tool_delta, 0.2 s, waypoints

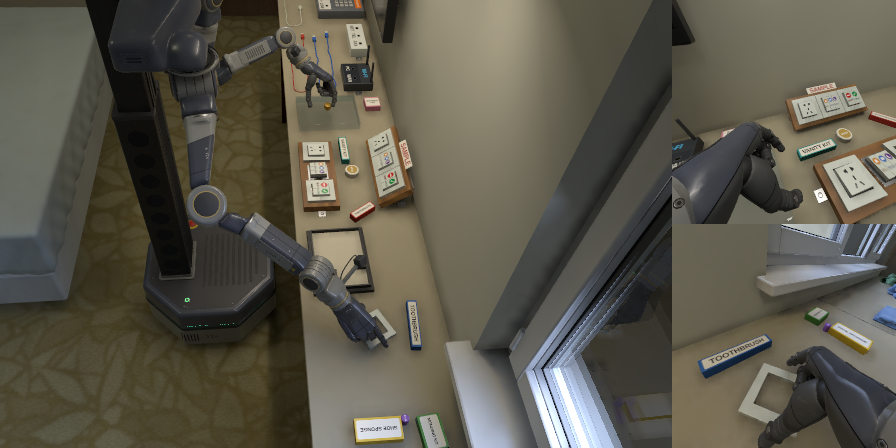R 166 1303 740, 37 90 25, 54 1 -84, 72, tips 15 -12 123, 16 106 124, 6 43 74, -10 40 66, -22 39 60. L 20 1202 1516, 6 85 -53, -99 0 -11, 40, tips 15 -9 125, 15 -84 125, 6 -44 74, -10 -40 66, -21 -39 60. Base. Camera 1327, 4 77 64, 100 -6 0

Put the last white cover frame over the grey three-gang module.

R500499509500500500500t500499500i500500500m500500499r500500500l500500500 L500500500500500500499t500500500i500500500m500500499r500500500l500500500 B500500500
